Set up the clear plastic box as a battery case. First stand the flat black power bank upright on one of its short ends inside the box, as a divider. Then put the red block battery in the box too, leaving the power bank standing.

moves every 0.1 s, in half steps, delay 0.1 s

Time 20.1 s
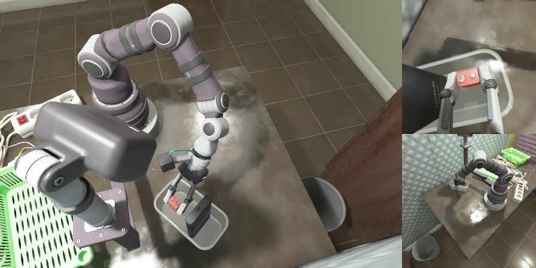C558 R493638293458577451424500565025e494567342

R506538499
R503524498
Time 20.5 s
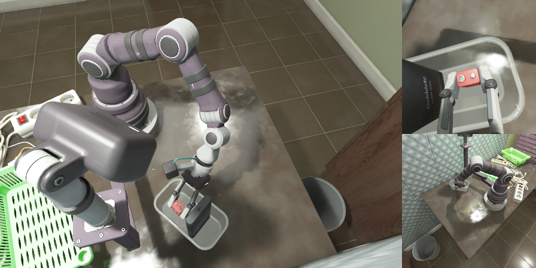C558 R493642293459577451424500565025e496570341

hold
hold
R500502500502500499510
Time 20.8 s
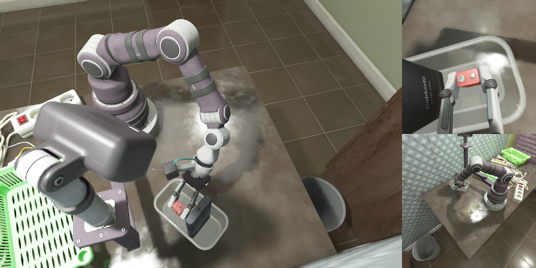C558 R493643293459577451424500565025e496570341

hold
hold
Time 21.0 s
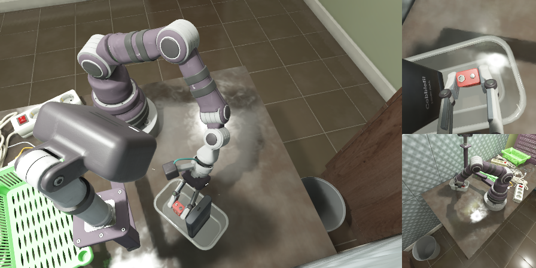C558 R493643293459577452424500565029e496570340

hold
hold
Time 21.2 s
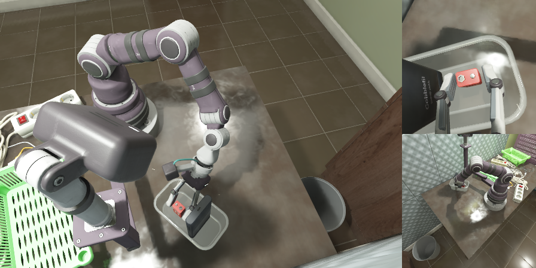C558 R493643293459578452424500565035e496570340

hold
R501494502
R501488506
R504474511
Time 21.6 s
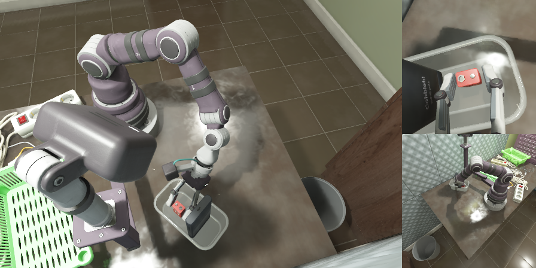C558 R493642293459578452424500565035e496570341

R506458518
R507438524500500500506
